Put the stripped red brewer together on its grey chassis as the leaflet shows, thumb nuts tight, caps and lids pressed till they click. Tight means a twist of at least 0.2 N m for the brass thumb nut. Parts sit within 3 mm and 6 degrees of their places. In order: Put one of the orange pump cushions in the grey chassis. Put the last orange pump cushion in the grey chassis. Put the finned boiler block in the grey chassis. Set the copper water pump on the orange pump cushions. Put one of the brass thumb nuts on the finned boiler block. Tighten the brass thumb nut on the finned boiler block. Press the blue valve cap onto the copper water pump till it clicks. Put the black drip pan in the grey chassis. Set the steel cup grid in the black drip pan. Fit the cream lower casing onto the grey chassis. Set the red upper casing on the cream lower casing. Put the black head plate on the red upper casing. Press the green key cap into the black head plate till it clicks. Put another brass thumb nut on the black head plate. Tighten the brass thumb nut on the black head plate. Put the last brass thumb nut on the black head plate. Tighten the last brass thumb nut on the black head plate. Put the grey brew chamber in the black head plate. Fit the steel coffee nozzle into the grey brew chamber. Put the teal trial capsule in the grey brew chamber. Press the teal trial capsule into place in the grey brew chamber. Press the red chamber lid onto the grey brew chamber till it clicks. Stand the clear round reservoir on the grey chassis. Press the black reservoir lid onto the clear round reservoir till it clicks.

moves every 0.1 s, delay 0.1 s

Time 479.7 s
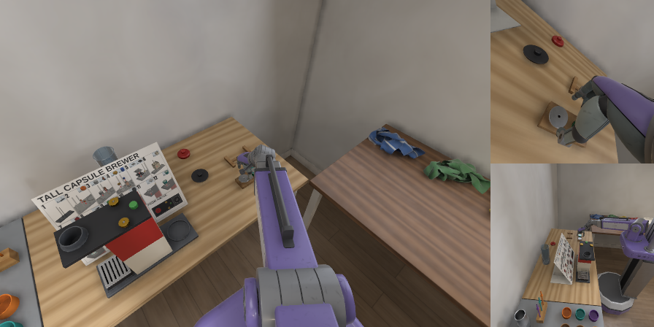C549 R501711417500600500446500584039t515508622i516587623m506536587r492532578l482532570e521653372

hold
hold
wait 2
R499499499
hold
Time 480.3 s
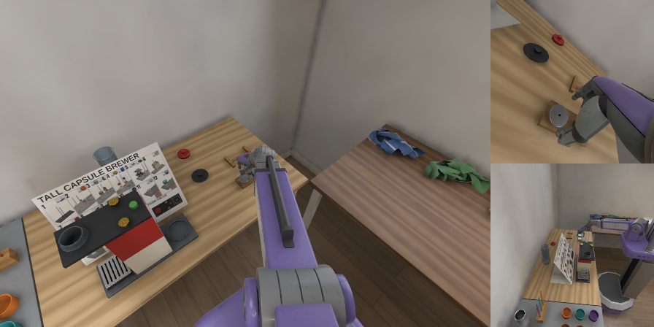C549 R501711417500600500446500584039t515508622i516587623m506536587r492532578l482532570e520653372

hold
hold
R500509499500501501500i500497500
R499518499t500502500
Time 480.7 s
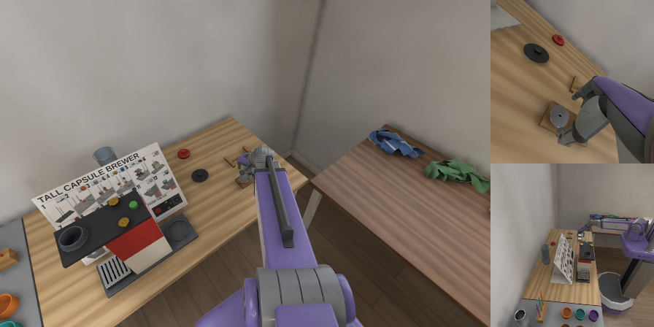C549 R501712417500600500447500585038t516508622i516587623m506536587r492532578l482532570e520654372

R499519499
R499514499
R500509499
R500506500
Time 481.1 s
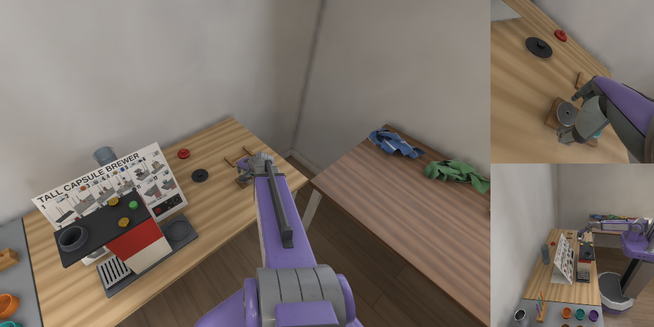C549 R501718417499600500447500585035t516510622i516584623m506536587r492532578l482532570e520659372

hold
hold
hold
Ri499492500
Rt499502500i499490500
